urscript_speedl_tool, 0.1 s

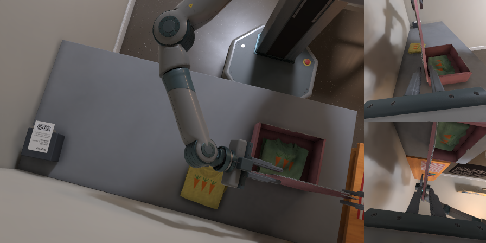R 274 911 10, 88 42 -22, 24 0 97, 23. L 536 1041 -60, -83 51 22, 25 0 97, 23. Base. Camera 1245, 0 98 18, 100 0 0

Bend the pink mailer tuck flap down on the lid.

speedl(in_tool([0.000, 0.000, 0.000, 0.00, 0.00, 0.00]), a=5) # right
rq_move(209) # right
speedl(in_tool([0.000, 0.000, 0.000, 0.00, 0.00, 0.00]), a=5) # left
rq_move(209) # left
set_base([0.000, 0.000, 0.00])
